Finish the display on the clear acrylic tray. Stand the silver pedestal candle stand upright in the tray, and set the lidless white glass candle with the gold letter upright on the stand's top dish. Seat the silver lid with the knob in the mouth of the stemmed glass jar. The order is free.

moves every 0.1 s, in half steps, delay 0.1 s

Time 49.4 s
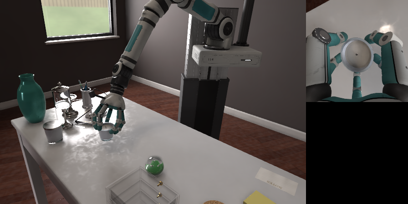C524 R454615440477581447533558575070t500457647i536489647m525536646r475535646l465489647e520482507

R467464582500520500500
R461464587500522500500
R457464589500522500500
R453466589502522500500
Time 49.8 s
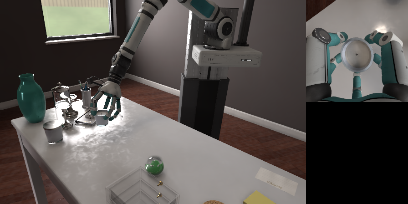C524 R445607460469581451545558568070t500457647i536489647m525536646r475535646l465489647e520475516

R451468588502524500500
R447468588500524500500
R445470588500524500500
R443472586500524502500
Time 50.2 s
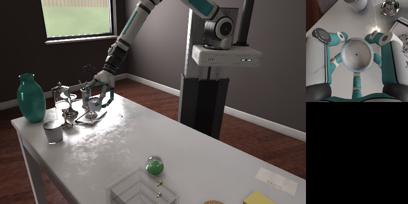C524 R434601477462581457555558560070t500457647i536489647m525536646r475535646l465489647e519470526

R443474584502524502500
R441476582502524500500
R437478579500524500500
R442484572500522500500
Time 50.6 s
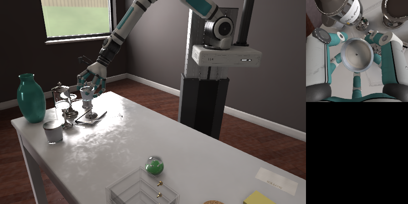C524 R419595498453581466566558548070t500457647i536489647m525536646r475535646l465489647e517470534

R447484564500518500500
R454486550502516502500
R465490539502514502500
R476494528500510500500
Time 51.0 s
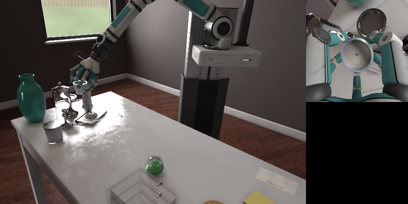C524 R408593510449581472571558539070t500457647i536489647m525536646r475535646l465489647e514473539

R484494519500506500500
R493496509
R500496502
hold
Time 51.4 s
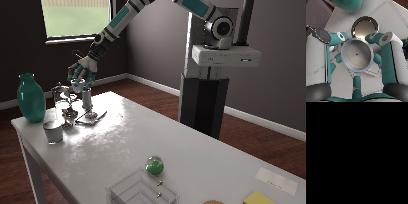C524 R403592515448581474573558536070t500457647i536489647m525536646r475535646l465489647e513474540

hold
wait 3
R504498498
hold
hold
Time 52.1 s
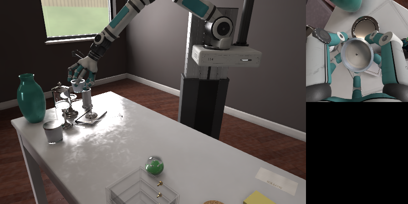C524 R403592514448581475573558536070t500457647i536489647m525536646r475535646l465489647e513474540

hold
R486502501
R468506501
R454510500
R446512500
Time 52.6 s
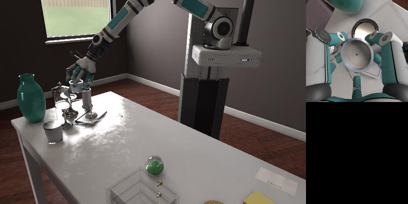C524 R400593514448581475573558536070t500457647i536489647m525536646r475535646l465489647e511478540

R450514500
R462514501
R478514500
R492514499
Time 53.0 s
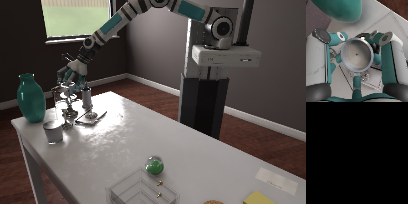C524 R389597514448582475573558536070t500457647i536489647m525536646r475535646l465489647e505489540

R500514500
R502512500
R502510500
R502508500
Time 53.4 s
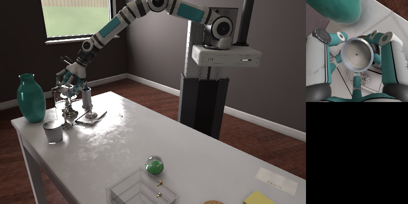C524 R387601514448581475573558536070t500457647i536489647m525536646r475535646l465489647e504492540

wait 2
R504498500
hold
Rt500492500i510497500m503504500r497504500l490497500
Rm505507500r495507500
